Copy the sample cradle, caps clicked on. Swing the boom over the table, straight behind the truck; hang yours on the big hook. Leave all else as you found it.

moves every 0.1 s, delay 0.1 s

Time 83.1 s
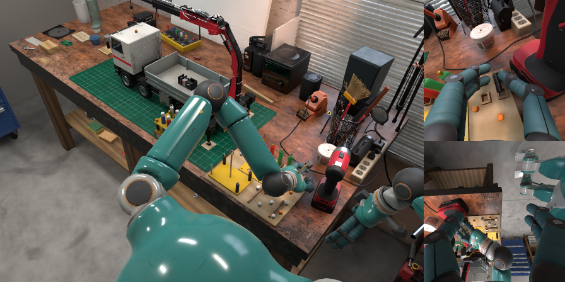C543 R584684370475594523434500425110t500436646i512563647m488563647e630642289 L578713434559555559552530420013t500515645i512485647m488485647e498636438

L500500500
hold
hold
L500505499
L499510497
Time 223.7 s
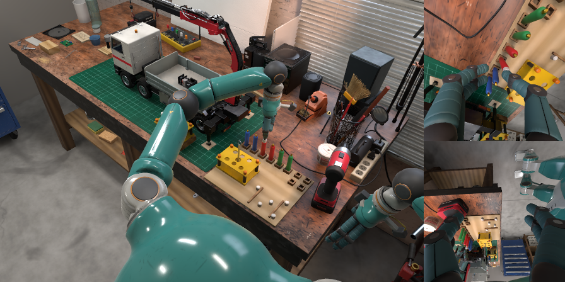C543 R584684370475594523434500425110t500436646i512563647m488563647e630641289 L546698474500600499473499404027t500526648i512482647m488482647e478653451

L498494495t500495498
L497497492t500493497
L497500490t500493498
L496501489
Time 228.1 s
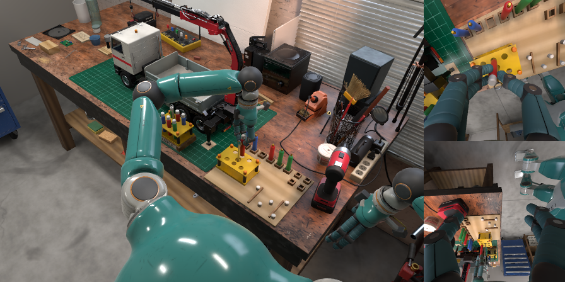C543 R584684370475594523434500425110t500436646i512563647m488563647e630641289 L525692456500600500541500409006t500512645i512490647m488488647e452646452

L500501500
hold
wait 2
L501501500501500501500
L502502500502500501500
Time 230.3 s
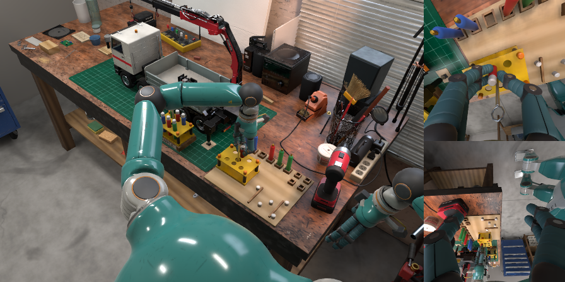C543 R584684370475594523434501425110t500436646i512563647m488563647e630641289 L526704456498600502541503409007t500513646i512490647m488488647e453651453

Lt500503500i500496500m500496500
Lt500504500i500496500
Lt500502500i500496500m500497500
Lt500501500
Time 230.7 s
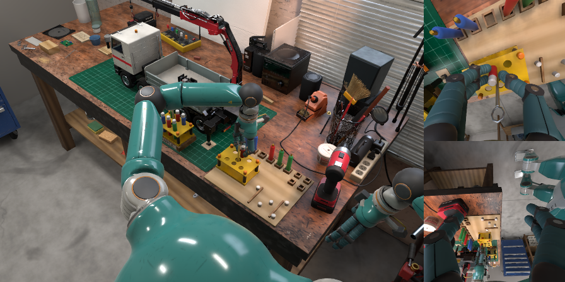C543 R584684370475594523434500425110t500436646i512563647m488563647e630641289 L526705456498600502541502409015t500517646i512485647m488484647e453651453

L500499500m500500499
L500491500
L501481500500501500500
L504470497500505500500e506484497
L511466492500510500500t500501500i500499500m500499500
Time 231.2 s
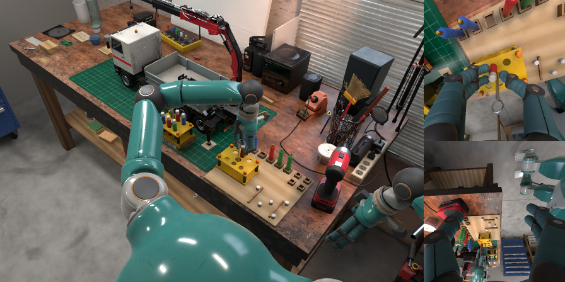C543 R584684370475594523434500425110t500436646i512563647m488563647e630641289 L526699456498600502539502408016t500517646i512484647m488484646e454648452

L524473484500513500500
L535487474499515500500
L537496466499516500500t500501500
L532499459500515500500
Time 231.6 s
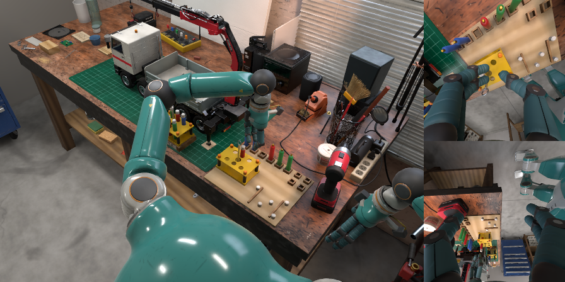C543 R584684370475594523434500425110t500436646i512563647m488563647e630641289 L537690447499600501520501402017t500517646i512483647m488483646e467645451

L522500453500515500500
L512501450499516500500e522495494
L503505450499516500500
L497512454499515500500
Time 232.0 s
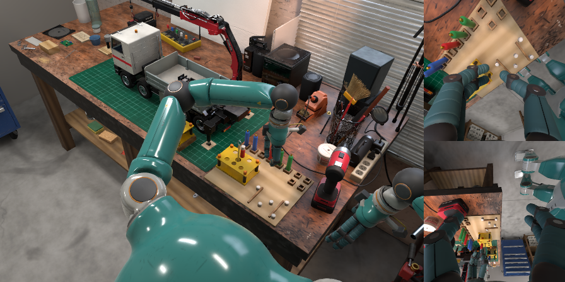C543 R584684370475594523434500425110t500436646i512563647m488563647e630641289 L546690427499600501497501400018t500518646i512483647m488483646e478644449

L496527468499513500500
L497541483499510500500
L499544494499505500500
L500538499
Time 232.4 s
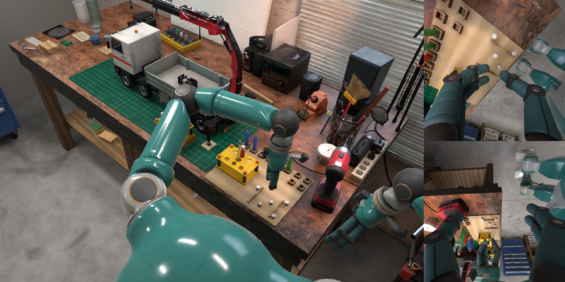C543 R584684370475594523434500425110t500436646i512563647m488563647e630641289 L545703415499600501480501402018t500518646i512483647m488483646e481651450

L500530500
L500522500
L500513500
L500507500
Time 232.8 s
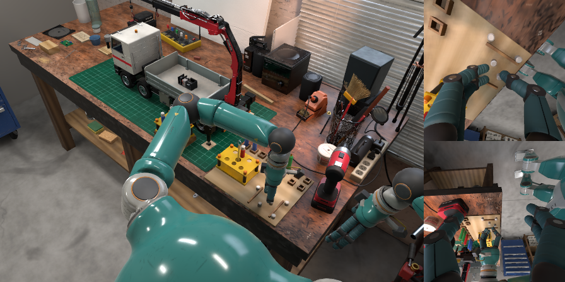C543 R584684370475594523434501425110t500436646i512563647m488563647e630641289 L545715415499600500480500402018t500518646i512483647m488483646e481657451

L500503500
hold
hold
hold
L502502500
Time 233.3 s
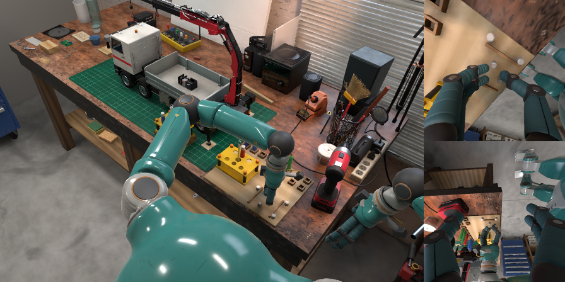C543 R584684370475594523434500425110t500436646i512563647m488563647e630641289 L545716415499600500480500402018t500518646i512483647m488483646e481658451

L503504500
L503505500
L501504500
L500505500
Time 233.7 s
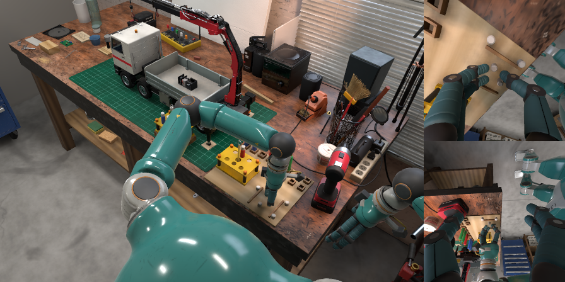C543 R584684370475594523434500425110t500436646i512563647m488563647e630641289 L546717415499600500480500402018t500518646i512483647m488483646e481658451

L500505500
L500505500
L500505500e500500500
L500505500e500500500
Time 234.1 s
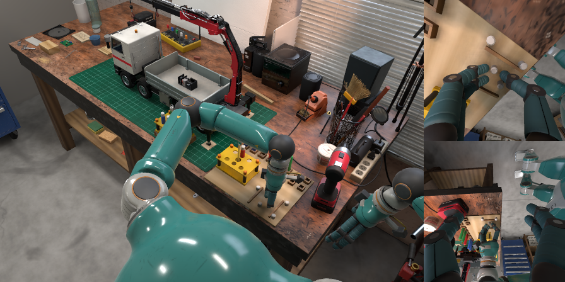C543 R584684370475594523434500425110t500436646i512563647m488563647e630641289 L546720415499600500480500402018t500518646i512483647m488483646e482660451

L500504500e500501500
L500505500e500501500
L500505500
L500500500
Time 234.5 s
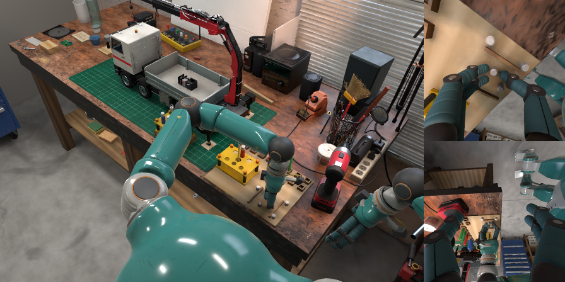C543 R584684370475594523434501425110t500436646i512563647m488563647e630641289 L546721415500600500480500402018t500518645i512483646m488483646e482660451

hold
hold
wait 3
Lt500496500i500504500m500504500
Lt500495500i500505500m500505500
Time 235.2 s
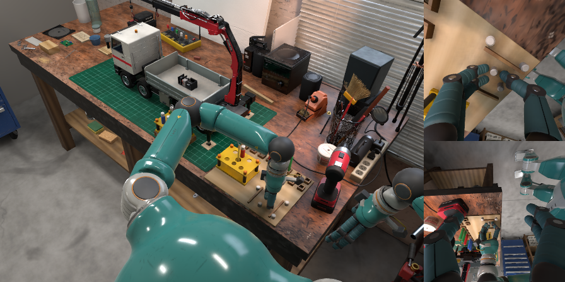C543 R584684370475594523434500425110t500436646i512563647m488563647e630641289 L546721415499600500480500402017t500518646i512484647m488484646e482659451

Lt500495500i500505500
Lt500495500i500505500m500505500
Lt500495500i500505500m500505500
Lt500500499i500500499m500505500
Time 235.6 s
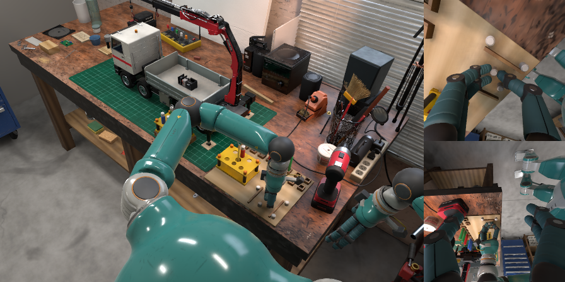C543 R584684370475594523434501425110t500436646i512563647m488563647e630641289 L546721415499600500480500402007t500513646i512488647m488490647e482659451

Lt500501499i500500499m500505500
Lt500498499i500502499m500501500
Lt500494499i500505499m500501499
hold
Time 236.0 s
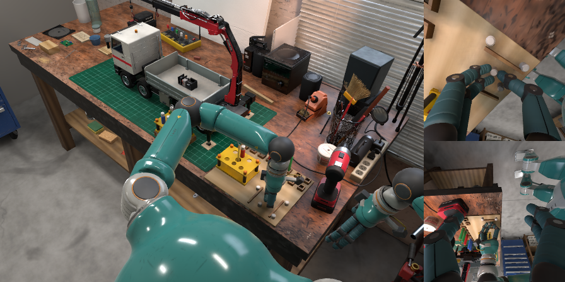C543 R584684370475594523434500425110t500436646i512563647m488563647e630641289 L546721415499600500480500402005t500512645i512487647m488493646e482659451

L500499500m500501499
L500492500
L500483500i500506498
L500472501
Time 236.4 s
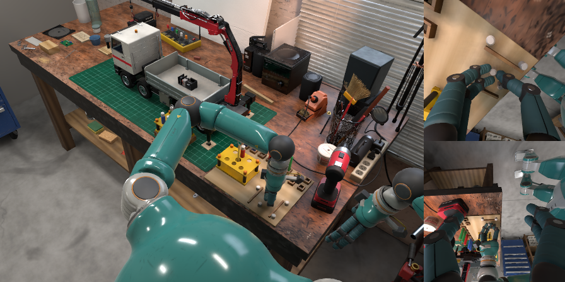C543 R584684370475594523434500425110t500436646i512563647m488563647e630641289 L546717415500600500480500402003t500511646i512487647m488494646e481658451

L500464503500499500500
L502458508500497499500
L502456516501495499500
L503460526501495500500
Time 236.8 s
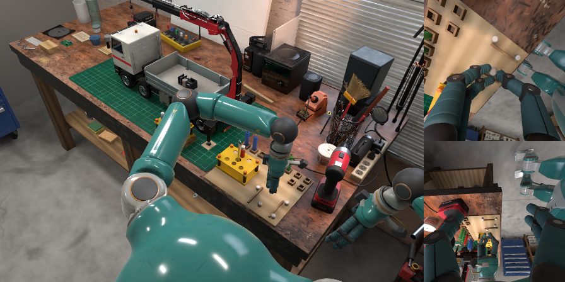C543 R584684370475594523434500425110t500436646i512563647m488563647e630641289 L546700418501600501484501401003t500511646i512487647m488494646e479649450

L505468535500495500500
L506479542500495499500
L506488547501495499500
L506495549501496499500
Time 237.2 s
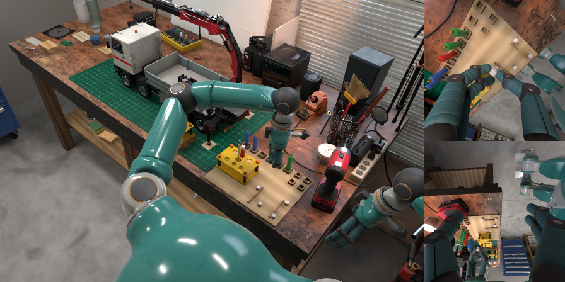C543 R584684370475594523434500425110t500436646i512563647m488563647e630641289 L548690436501600501491501400003t500511646i512487647m488494646e476646450

L507499549501496499500e499499500
L506502545501496500500
L506502539501496500500
L505503531501497499500
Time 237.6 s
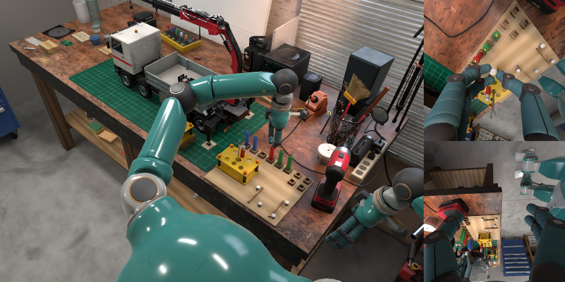C543 R584684370475594523434501425110t500436646i512563647m488563647e630641289 L551691455501600501497501400003t500511646i512487647m488494646e477646450

L503504524502497499500
L502506514
L501508505
L500507500
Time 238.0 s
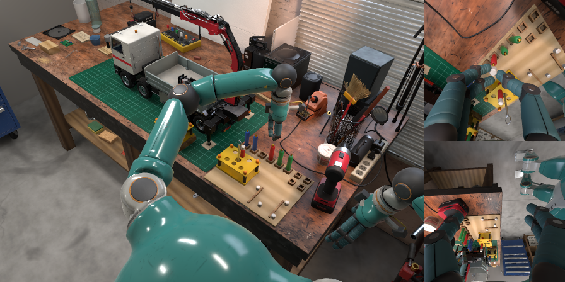C543 R584684370475594523434501425110t500436646i512563647m488563647e630641289 L551693462502600503500503400003t500511646i512487647m488494646e478648450

L500504500
L500502500
hold
L500501499
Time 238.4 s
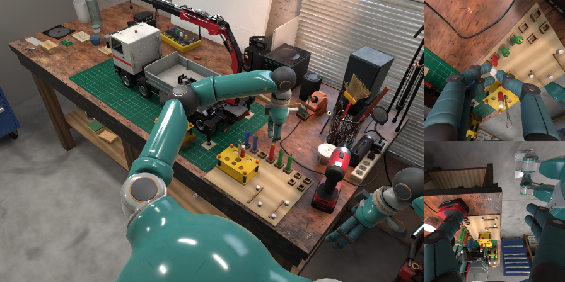C543 R584684370475594523434500425110t500436646i512563647m488563647e630641289 L551694462502600503500503400003t500511646i512487647m488494646e478649450

hold
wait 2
L499501501500500499500
L498503501500500497500
L497504501501500496500
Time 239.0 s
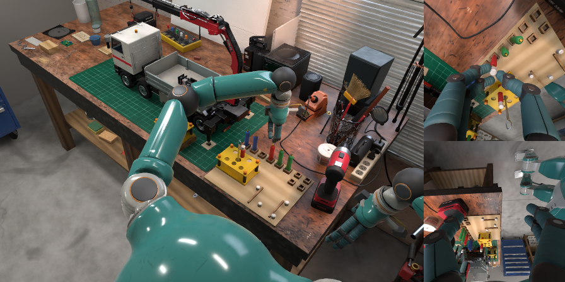C543 R584684370475594523434500425110t500436646i512563647m488563647e630641289 L551695462503600503500503400003t500511646i512487647m488494646e476649451

L498505500
L499505500
L500505500
L500505500
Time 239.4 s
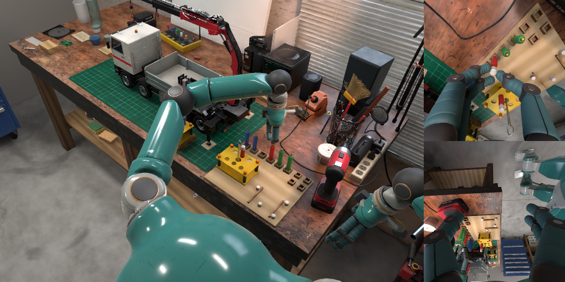C543 R584684370475594523434500425110t500436646i512563647m488563647e630641289 L550697462506600504500504400003t500511646i512487647m488494646e474650451

L500505500
L500505500
L500505500
L500506500
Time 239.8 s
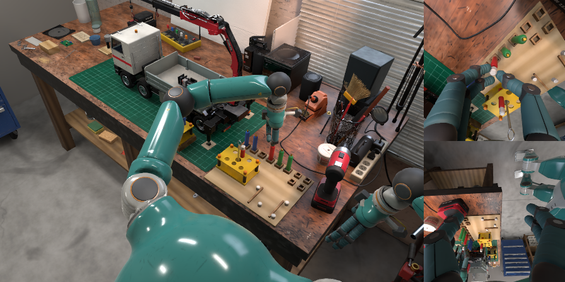C543 R584684370475594523434500425110t500436646i512563647m488563647e630641289 L550699462506600504500504400003t500511646i512487647m488494646e474651452

L500506500
L500504500
hold
hold
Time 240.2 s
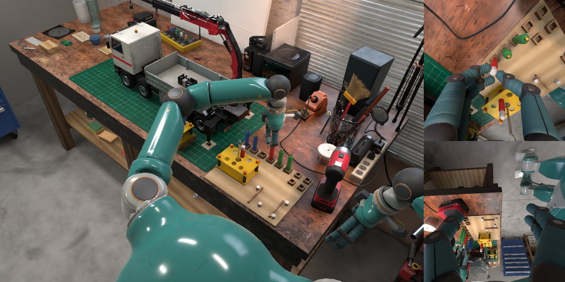C543 R584684370475594523434500425110t500436646i512563647m488563647e630641289 L550701462506600504500504400003t500511646i512487647m488494646e474652452

L500500500t500498499
Lt500499500i500502499
Lt500501500i500499500m500499500
Lt500502500i500498500m500498500
Lt500503500i500497500m500496500
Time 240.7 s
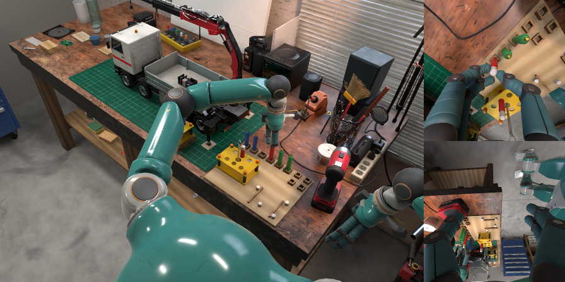C543 R584684370475594523434500425110t500436646i512563647m488563647e630641289 L550701462506600504500504400005t500512646i512486647m488494646e474652452

Lt500504500i500496500m500495500
Lt500506500i500495500m500491501
Li500498500m500492501
Lm500494501
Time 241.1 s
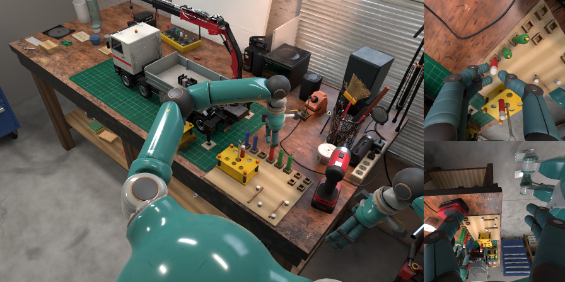C543 R584684370475594523434500425110t500436646i512563647m488563647e630641289 L550701462506600504500504400016t500517646i512481647m488487646e474652452

Li500501499
L500499500m500498500
L500494500499500501500
L501487501498500503500
